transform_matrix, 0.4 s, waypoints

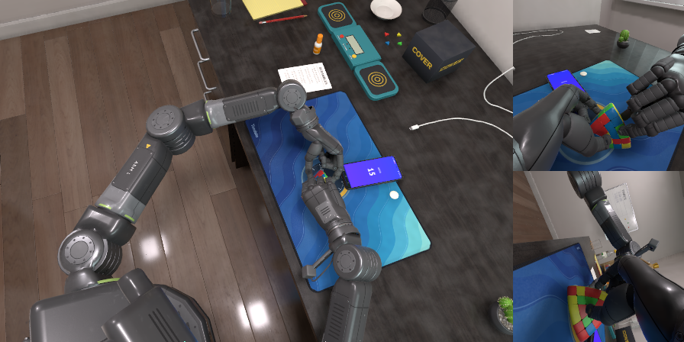R 663 219 60, 37 58 -72, -39 80 45, 18, tips 15 22 125, 15 65 126, 6 44 74, -10 40 66, -21 39 60. L 696 249 45, -29 -60 -74, -90 44 0, 25, tips 14 -20 124, 15 -75 125, 6 -44 70, -10 -41 62, -21 -40 56. Camera 414 0 801, 16 38 -91, 94 -33 2
right matrix: -0.842 -0.389 0.374 0.663 -0.111 0.803 0.585 0.219 -0.528 0.451 -0.720 0.060; gripper: 0.018; thumb: 0.015 0.022 0.125; index: 0.015 0.065 0.126; middle: 0.006 0.044 0.074; ring: -0.010 0.040 0.066; little: -0.021 0.039 0.060
left matrix: -0.329 -0.898 -0.293 0.696 -0.665 0.440 -0.603 0.249 0.671 -0.004 -0.742 0.045; gripper: 0.025; thumb: 0.014 -0.020 0.124; index: 0.015 -0.075 0.125; middle: 0.006 -0.044 0.070; ring: -0.010 -0.041 0.062; little: -0.021 -0.040 0.056

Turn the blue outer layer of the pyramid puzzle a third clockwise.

right matrix: -0.903 -0.291 0.315 0.666 -0.059 0.813 0.580 0.222 -0.425 0.505 -0.751 0.062; gripper: 0.000; thumb: 0.016 0.040 0.120; index: 0.018 0.049 0.120; middle: 0.006 0.044 0.071; ring: -0.010 0.040 0.063; little: -0.021 0.039 0.057
left matrix: -0.332 -0.902 -0.277 0.696 -0.661 0.432 -0.614 0.248 0.673 -0.021 -0.739 0.045; gripper: 0.010; thumb: 0.016 -0.026 0.123; index: 0.016 -0.068 0.124; middle: 0.006 -0.044 0.068; ring: -0.010 -0.042 0.061; little: -0.021 -0.041 0.055
